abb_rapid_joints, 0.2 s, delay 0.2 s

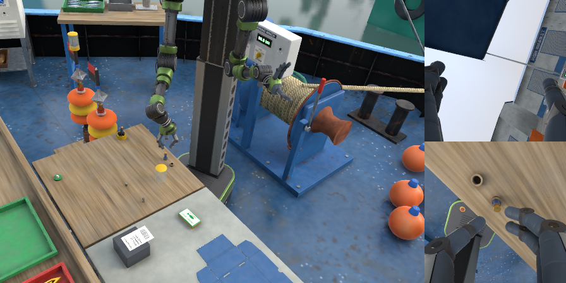R joints -20 15 65 38 -87 76, 483 -7 901, 2 -3 -100, 49 -87 3, 26, tips 0 -22 146, 12 21 147, -12 21 147. L joints 44 -20 141 1 -35 -1, 403 525 1430, 59 55 58, 43 40 -81, 126, tips 0 75 145, 12 -74 147, -12 -74 147. Torso joints 838. Base. Camera 1811 741 2178, -73 -27 -63, -42 90 10
T_ROB_R: MoveAbsJ [-20.1,14.5,64.9,37.6,-87.3,76.0], vmax, fine, tool0;
T_ROB_R: g_MoveTo 25.8;
T_ROB_R: Set_thumb [0.0,-21.9,145.8];
T_ROB_R: Set_index [11.5,21.0,146.9];
T_ROB_R: Set_middle [-11.5,21.0,146.8];
T_ROB_L: MoveAbsJ [43.6,-20.3,141.0,0.9,-34.8,-0.8], vmax, fine, tool0;
T_ROB_L: g_MoveTo 126.1;
T_ROB_L: Set_thumb [0.0,75.2,145.4];
T_ROB_L: Set_index [11.5,-74.1,146.5];
T_ROB_L: Set_middle [-11.5,-74.1,146.5];
Set_torso [838.2];
Set_base [0.0,0.0,0.0];

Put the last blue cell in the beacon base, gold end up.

T_ROB_R: MoveAbsJ [-20.1,16.4,56.9,37.9,-82.4,72.2], vmax, fine, tool0;
T_ROB_R: g_MoveTo 26.1;
T_ROB_R: Set_thumb [0.0,-22.8,145.7];
T_ROB_R: Set_index [11.5,20.9,146.9];
T_ROB_R: Set_middle [-11.5,20.7,146.7];
T_ROB_L: MoveAbsJ [43.6,-20.3,141.0,0.9,-34.8,-0.7], vmax, fine, tool0;
Set_base [0.0,0.1,0.0];
